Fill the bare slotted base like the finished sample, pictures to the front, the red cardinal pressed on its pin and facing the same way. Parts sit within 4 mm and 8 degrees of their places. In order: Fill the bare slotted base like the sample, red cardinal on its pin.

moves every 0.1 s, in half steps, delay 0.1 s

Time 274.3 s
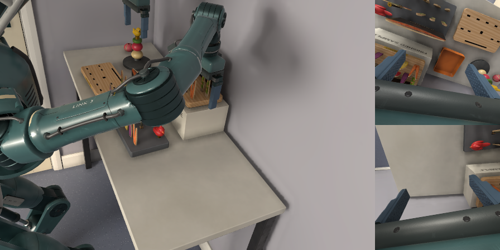C537 R521624442500600501444500583110e494581372 L468619528501600500444500583110e393578528

B507486500
B504492500
hold
hold
hold
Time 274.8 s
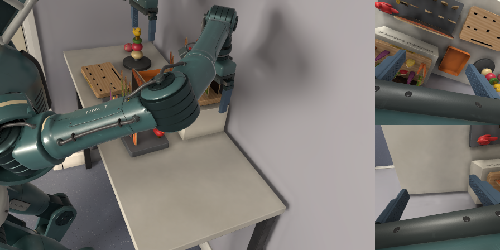C537 R526624439500600501444500583110e501581369 L473619526501600500444500583110e399578524

hold
hold
R500502497 L499484492500488500460
L500472482500476500460
R499504492 L502472473500470500460
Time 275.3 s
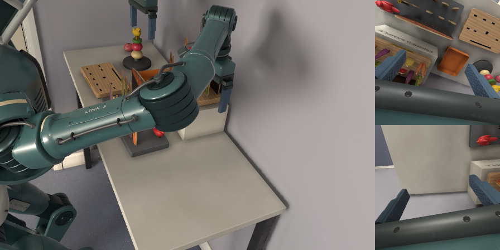C537 R526624439500600501444500583110e501581369 L473617525501600500439501579104e399577524

R501508487 L502484470500466500460
R502510486 L501492469500462500460
R500510484 L502498467500462500460
R499512480 L502506464500464500460
R498514477 L501512459500464500460
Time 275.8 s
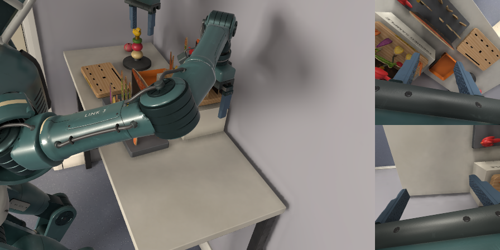C537 R526626435501600501444500583110e501582365 L474614516501600500417501555059e400574521

R498516477 L503520454500462500466e502488489
R500516476 L502528452499462502500
R501516474 L502534449499462502500
R500516473 L503540444500462500500
R500518473 L502548440500464500500
